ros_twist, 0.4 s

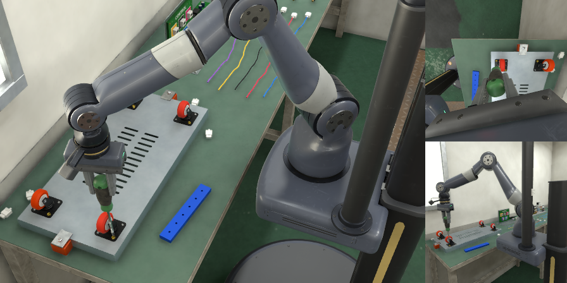R 440 355 185, 0 0 -100, 95 30 0, 31. Base. Camera -57 944 1049, 27 -66 -70, -92 -39 0

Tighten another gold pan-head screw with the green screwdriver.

twist: {linear: {x: -0.004, y: -0.003, z: 0.000}, angular: {x: 0.00, y: 0.00, z: 2.13}}
gripper: {position: 0.021}
cmd_vel: {linear: {x: 0.000, y: 0.000}, angular: {z: 0.000}}
